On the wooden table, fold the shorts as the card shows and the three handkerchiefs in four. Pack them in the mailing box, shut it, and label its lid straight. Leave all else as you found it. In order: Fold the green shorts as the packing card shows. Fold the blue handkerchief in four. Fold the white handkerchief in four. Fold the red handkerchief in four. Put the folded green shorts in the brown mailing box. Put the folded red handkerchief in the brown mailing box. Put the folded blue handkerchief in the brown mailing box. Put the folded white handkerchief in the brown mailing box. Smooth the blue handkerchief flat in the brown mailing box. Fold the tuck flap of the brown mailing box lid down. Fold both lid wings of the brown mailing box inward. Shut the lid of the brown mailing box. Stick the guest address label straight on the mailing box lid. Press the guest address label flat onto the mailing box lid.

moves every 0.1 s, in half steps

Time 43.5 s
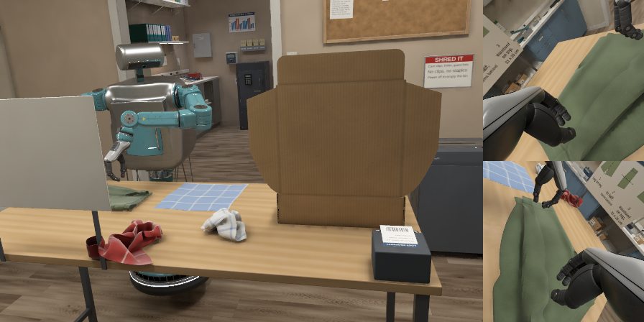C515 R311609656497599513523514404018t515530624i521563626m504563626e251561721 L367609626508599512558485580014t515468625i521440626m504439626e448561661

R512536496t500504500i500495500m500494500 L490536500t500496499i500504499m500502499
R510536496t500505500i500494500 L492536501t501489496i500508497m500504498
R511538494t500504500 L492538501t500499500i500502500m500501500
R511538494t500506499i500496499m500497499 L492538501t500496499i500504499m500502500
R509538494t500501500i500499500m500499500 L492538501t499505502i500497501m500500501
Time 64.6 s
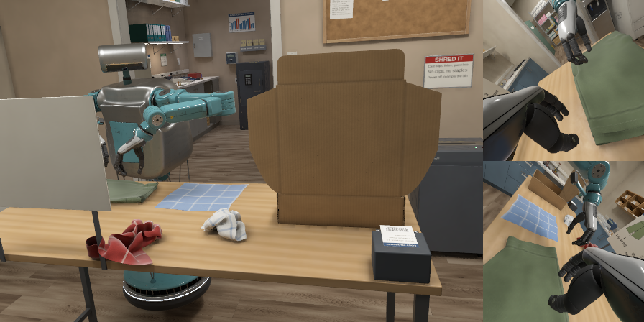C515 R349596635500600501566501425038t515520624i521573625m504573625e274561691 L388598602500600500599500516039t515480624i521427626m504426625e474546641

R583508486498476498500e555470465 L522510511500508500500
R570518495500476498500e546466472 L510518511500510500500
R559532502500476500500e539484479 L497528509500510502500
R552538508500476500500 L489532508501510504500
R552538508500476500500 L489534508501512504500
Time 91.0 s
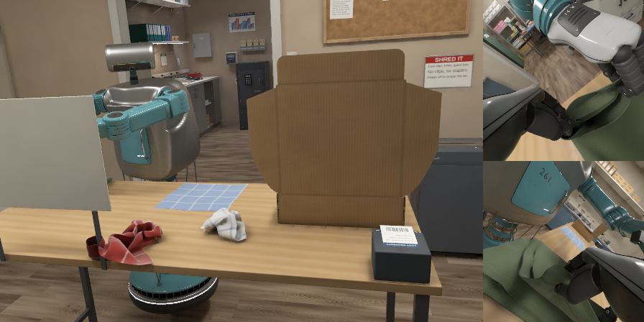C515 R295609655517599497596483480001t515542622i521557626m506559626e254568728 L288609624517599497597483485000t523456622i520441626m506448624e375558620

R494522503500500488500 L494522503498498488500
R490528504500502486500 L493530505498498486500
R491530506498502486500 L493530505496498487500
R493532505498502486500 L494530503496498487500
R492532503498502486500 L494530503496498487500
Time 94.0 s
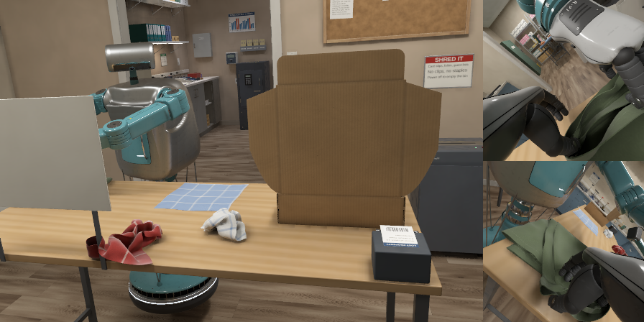C515 R281621659496600501597505476040t515519624i521576625m504574625e253567731 L275621628496600500600504492045t515486624i521426625m504426626e373567625

R482500503502502510500i500499500 L481500505502496510500t501497500
R483500505502502510500 L482500503502496510500t500497501
R483500505503502508500 L482500503501498508500t500496501
R480500503503502508500i500499500 L480500503500498510500
R484500503501502508500 L485500505499498508500t500497500
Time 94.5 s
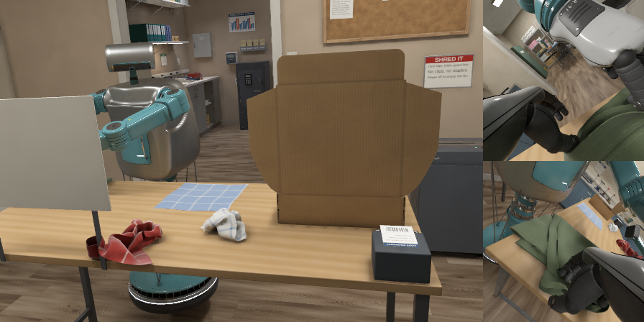C515 R276621660488599503596512475040t515519624i521574625m504575625e253566731 L270621629487599501599513494041t515482625i521426625m504426626e372569627

R492500501 Lt500498500
L498500500
hold
hold
R508488499 L508488499e508488487
R514476498 L513476496t500501500e516482477
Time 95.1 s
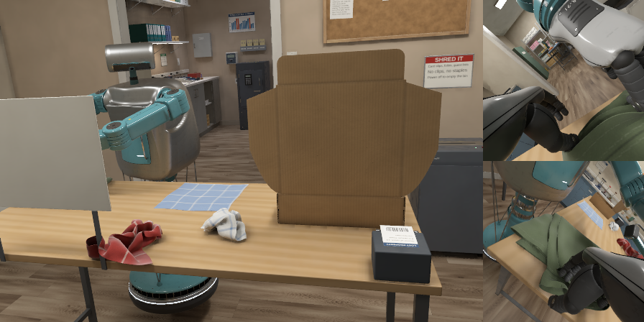C515 R276619660487599503596514474040t515519624i521574625m504575625e252565731 L270619629486599500599514495039t515480625i521426625m504426626e372568626

R517472495 L517472495e518482475
R516472497500502500500 L520472497
R510464498499510496500 L530464497501492496500
R506456501496520490500 L542456497502486489500
R506452501496524488500 L548452496502482488500
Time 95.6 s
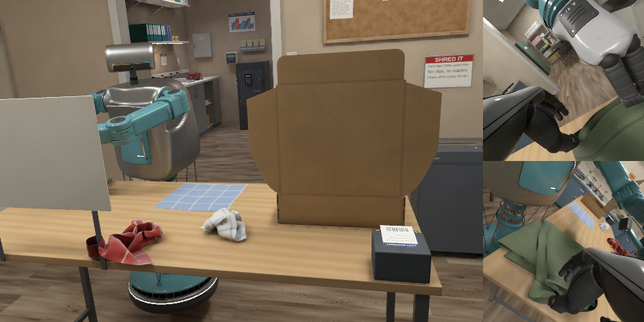C515 R279611659490599503594511467040t515519624i521574625m504575625e251563733 L277611628489599500599511500040t515481625i521426625m504426626e378563619

R504454501496526487500e492482528 L550452496502482486500
R504454499494526487500 L550454496500482486500
R502456502494526489500 L550456496500482488500
R497462505497526492500 L558464495501480492500
R489472508500528498500 L566472493501480496500
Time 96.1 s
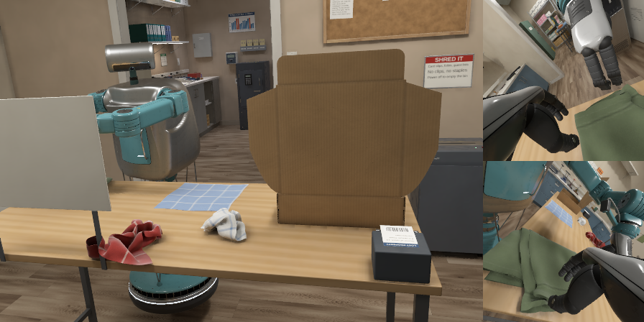C515 R280598660500600500582500443040t515519624i521574625m504575625e250559740 L294598627499600500598501519040t515481625i521426625m504426626e387554612

R485476509500530500500 L570476493502480498500
R483476509500530500500 L570476493502480498500e555480475
R483476509500528500500 L570476493500480498500
R483478509500528500500 L570478493500480498500
R483478509500530500500 L569478491500480500500
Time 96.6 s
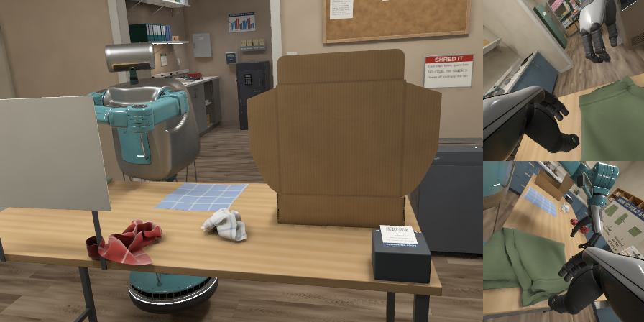C515 R275592662500600500564500423040t515519624i521574625m504575625e249555748 L312592625500600500593500538040t515481625i521426625m504426626e401550605

R484476511500530500500 L567476491500480500500
R486476510500528500500 L570476493502480498500
R485478509500528500500 L570478493502480498500
R483478509500530500500 L569478491500480498500e552480494
R483476509500530500500 L569476491500480498500e552478496
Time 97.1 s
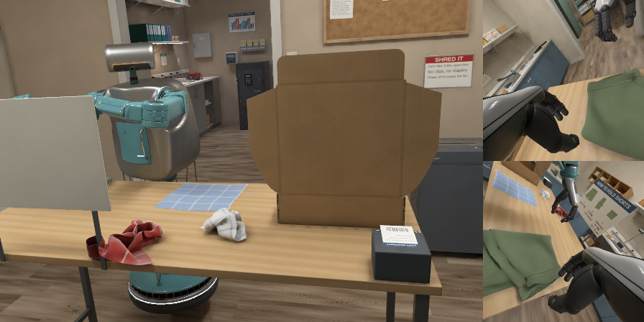C515 R271586665500600500541500409040t515519624i521574625m504575625e249552755 L331586622499600500584501554040t515481625i521426625m504426626e416547603

R484476511500528500500 L570476493502480498500e552482497
R483478509500528500500 L570478493502478498500e553484499
R483476509500530500500 L570478493500478498500
R485478509500528500500 L564478494500482500500
R493486505500516500500 L540486495500490500500
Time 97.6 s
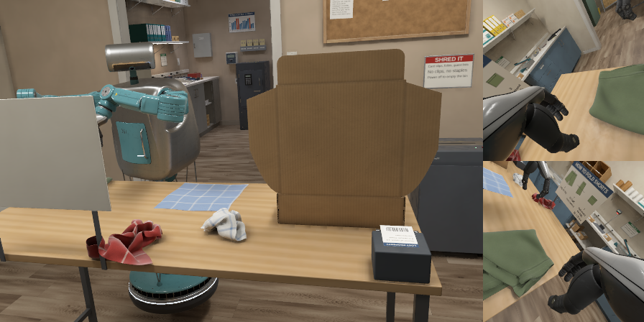C515 R267580667500600500516500401040t515519624i521574625m504575625e249549759 L349580620499600500573501568040t515481625i521426625m504426626e430543603

R496496501500506500500 L514494498500496498500
R498500500
hold
hold
B499502501
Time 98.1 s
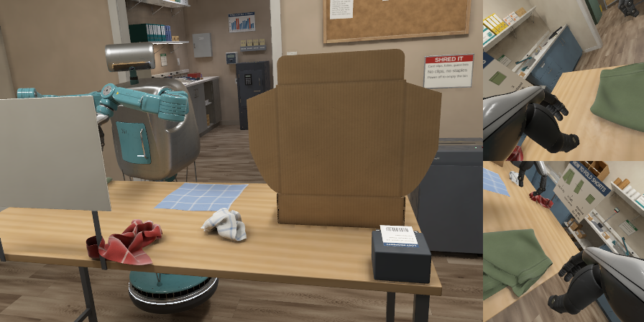C515 R267579667500600500515500401040t515519624i521574625m504575625e249549760 L349579620500600500572500569040t515481625i521426625m504426626e431542603

B495507505
B489515510
B482523514
L506500499 B477530518
B472536523
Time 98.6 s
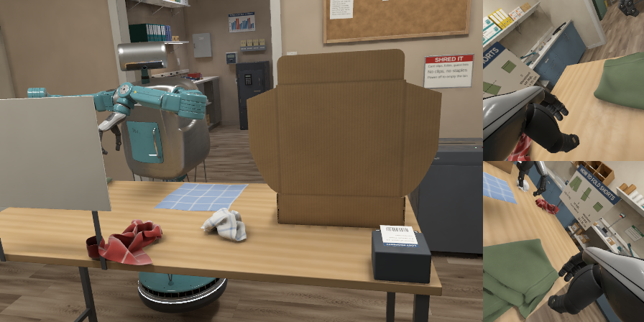C515 R285580662500600500520500402040t515519624i521574625m504575625e260549754 L370580619500600500569500573040t515481625i521426625m504426626e449542606

B468541527
B464545529
B462549531
B460551532
B459552533
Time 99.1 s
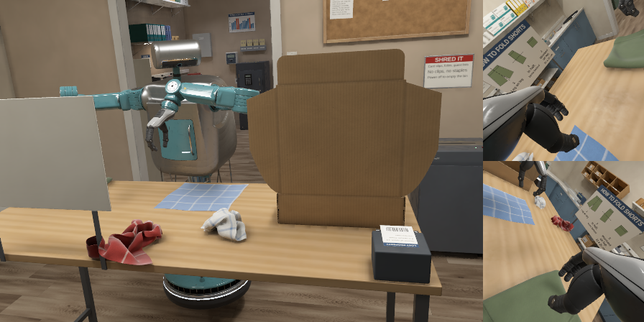C515 R327580653500600500532500405040t515519624i521574625m504575625e291549742 L417580621500600500559500580040t515481625i521426625m504426626e496543617

B459552533
B461550533
B463548531
B465545529
L498500500 B468540526
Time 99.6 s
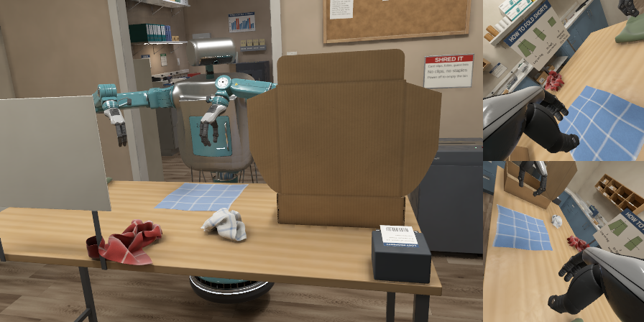C515 R368580650500600500542500409040t515519624i521574625m504575625e325549734 L460580628500600500550500587040t515481625i521426625m504426626e544543634

B473535522
B478529518
B483522514
B489514510
B495507505
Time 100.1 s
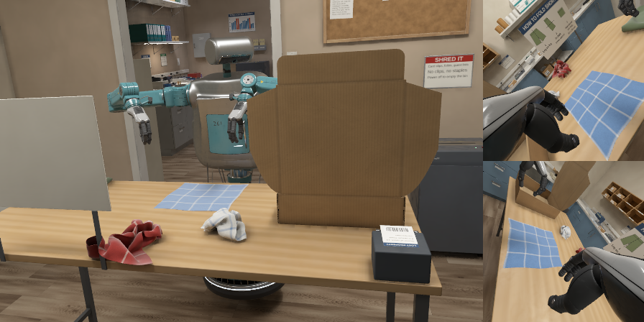C515 R392579650500600500548500412040t515519624i521574625m504575625e344549731 L486579635500600500544500590040t515481625i521426625m504426626e568543646

hold
hold
hold
hold
hold
hold
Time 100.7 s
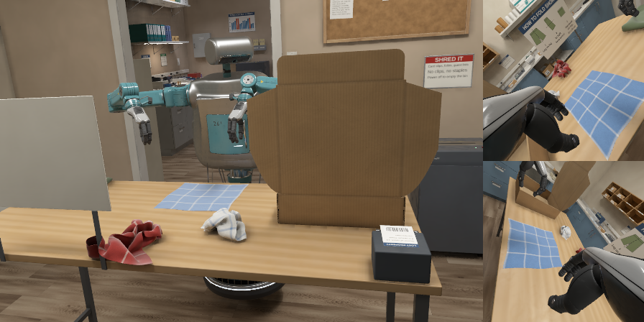C515 R392579650500600500548500412040t515519624i521574625m504575625e344549731 L486580634500600500544500590040t515481625i521426625m504426626e569543646

R513508478500512500500t500501500i500499500m500499500 L496508478500498500500t500499500i500501500m500501500
R525516455500524500500t500502500i500498500m500498500 L493516455
R533520444500528500500t500505500i500498500m500499500 L493522444500496500500t500495499i500503499m500502499
R531520444500528500500t500502500m500498500 L493520444500496500500t500498500i500502500m500502500
R532518446498528500500t500503500i500498500m500499500 L491520447500496500500t500496500i500503500m500502500
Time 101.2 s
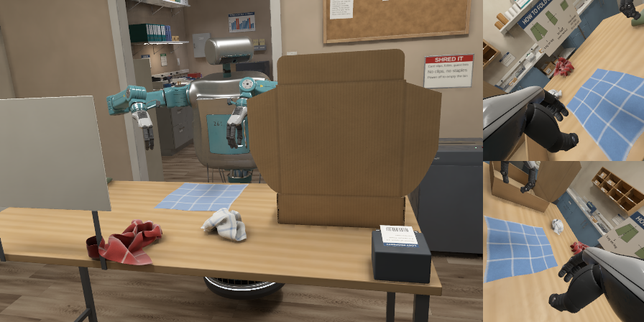C515 R398583640500600500531500405035t515523624i521572625m504573625e347551719 L484583624501600500542499591035t515478624i521428625m504427625e567545645

R532520446498528500500t500500499m500498500 L491520445498496500500t500499500i500501500
R532522446500528500500t500503499i500498500m500499500 L491520447498496500500t500497500i500502500m500501500
R532520446500528500500t500501500m500498500 L491518447500496502500t499500500i500499500
R530518446498528502500t500503500i500498500m500499500 L491518447500496502500t500497500i500502500m500501500e487504494
R530518446498528502500t500499501i500499500m500498500 L493520444498496500500t499500500i500501500m500502500
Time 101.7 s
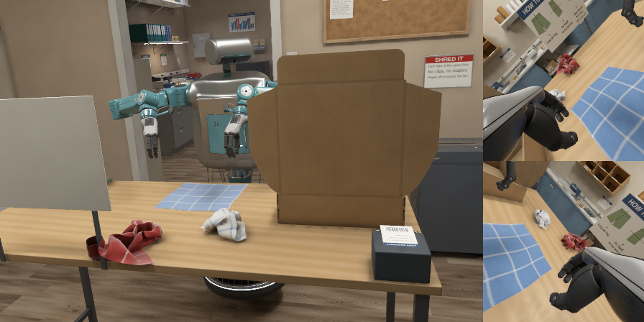C515 R406589625500600500505500400030t515525624i521570625m504571625e356553703 L482589610500600501539499592032t515476624i521429625m504429625e564548644

R532520446500528500500t500502500i500498500m500499500 L493520444498496500500t500497500i500502500m500501500
R530518450500526500500t500507499i500495499m500497500e544500448 L492518451500496500500t500501500m500501500
R519512468498516500500t500499500i500501500m500499500 L495512470
R506504489498506500500t500498500i500501500 L498504490t500501500
hold
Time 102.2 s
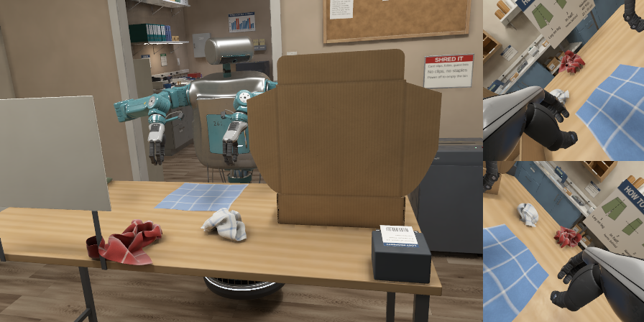C515 R412592615500600500488500401027t515526624i521568625m504568625e364554692 L481592600500600501536499593030t515476624i521431625m504430625e560550642

Ri500501500m500501500
hold
R500512490500502500500 L496510488500498500500
R502532473500506500500 L485532472498494500500
R503548459500508500500 L479550459498492500500
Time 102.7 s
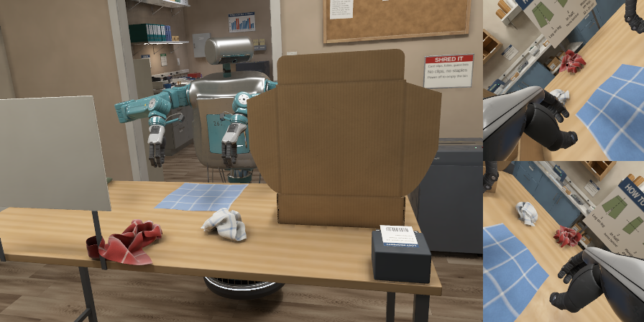C515 R412595613500600500486500401030t515525624i521569625m504569625e366555691 L479595597500600500535500594030t515476624i521431625m504430625e558551642

R503554455498508500500 L479554457500490500500
R505552455498508500500 L479552457500490502500
R505552455498508500500 L479552457498490500500
R505554455498508500500 L478554455498490500500
R503554455498508500500 L478554455498490500500
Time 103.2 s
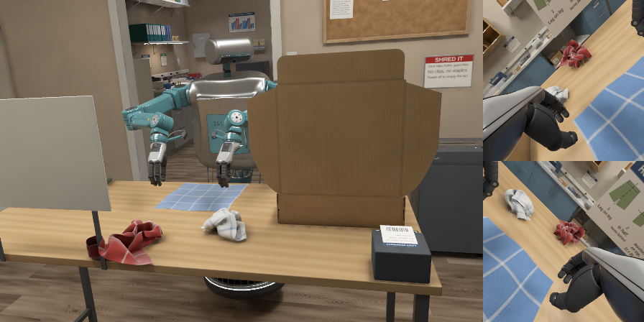C515 R414609601500600500478500402030t515525624i521569625m504569625e375562684 L473609585500600500526500597030t515476624i521431625m504430625e547558640

R502548465498506500500 L482548464e461518498
R501538480 L491538479e478512500
R498532490 L496532490498498500500e490512502
R499530492 L499532494
R499530492e510506496 L499532492
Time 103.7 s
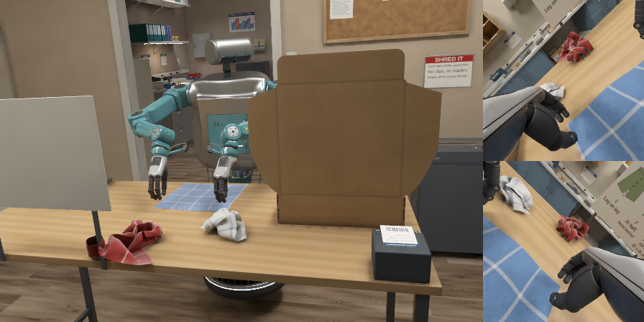C515 R414620595500600499476499403030t515525624i521569625m504569625e381567682 L471620580500600500523500597030t515476624i521431625m504430625e540563640

R497532492 L499530492
R497524494 L499524494
hold
hold
hold
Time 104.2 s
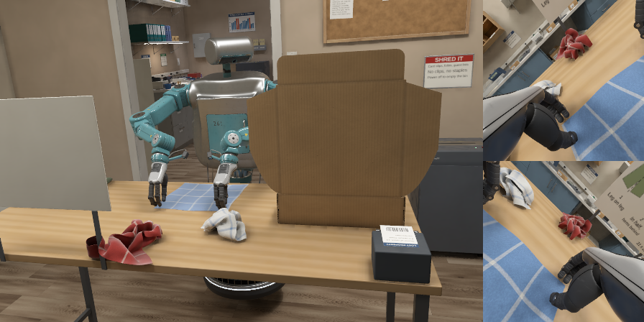C515 R413625594500600499476499403030t515525624i521569625m504569625e383568682 L471625578500600499523501597030t515476624i521431625m504430625e538565640

R500500500
L500502500
R500506500 L500506500
R500510500 L500510500
R500512500 L500512500
R500510500 L500510500
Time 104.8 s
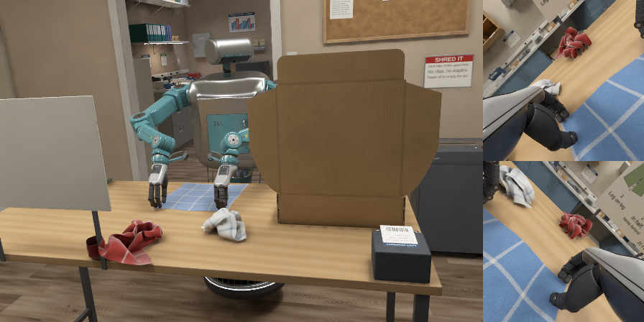C515 R413626594500600499476499403030t515525624i521569625m504569625e383569682 L471626578500600499523501597030t515476624i521431625m504430625e538566641

R500506500 L500506500
hold
hold
R500506502 L500506502t500497500i500501500m500501500
Rt501510498i500494499m500497499 L501506504t501488498i500507499m500504499
R501504504t502523493i499486496m500492497 L501506506t502476493i499515496m500508498
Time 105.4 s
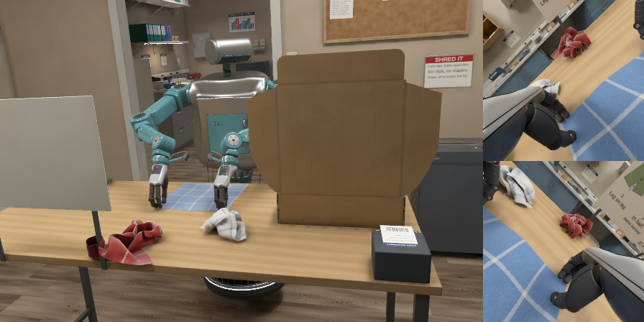C515 R414627594500600499476499403023t515529623i521566625m504568625e383569682 L471627579500600499523501597021t515470624i521435625m504433625e538566641

R501504506t504534487i499478493m501488496 L503506504t504466486i499522492m501512496
R501502506t504530487i499480493m501489497 L503504504t504471487i499519492m501512496
R501500506t502518492m500492498 L501502506i500514494m500509497
R501500504498500500500t503514493i500485494m500494499 L501502506498500500500t503482491i500515494
R501502504t502512495i500486495 L501502506t503481490i500517494m500504499
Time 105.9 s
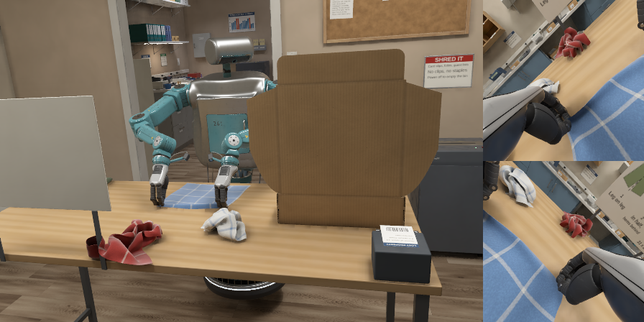C515 R414627596500600498476498403000t516550617i522556623m504555621e382570683 L471627580500600498523502597000t517454619i522443623m504445621e539566641

R501502506498500500500t499485507i500504503m500503504 L501502506498500500500t502480490i499518493m500505499
R501500506t499487507i499503503m500502504 L501502506i498519493
R501502506498500502500i499501502 L503502506498500500500t502480490i496519492m500506499
R501504506496500503500t501503500i499498499m500499500 L501502506496500501500t502480489m501506498
R501504506496500501500t502519493i499488495m500494497 L501502506496500501500t503479489i492517492m501507498
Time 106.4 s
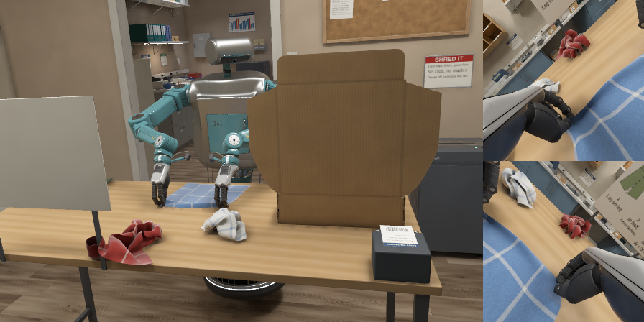C515 R414627597499600495476495403000t515542623i521556624m504556625e380570684 L471627581499600496523504597000t517451619i528446624m504447622e541567641

R501504506496500501500t504530485i499480491m500490495 L501502506496500503500t503478488i492518492m501507497
Rt504530483i499480490m500490495 Lt503478488i493519491m500508497
Li498523489
Ri502479490
Rt501492504i502502502m500502503 Lt505477487
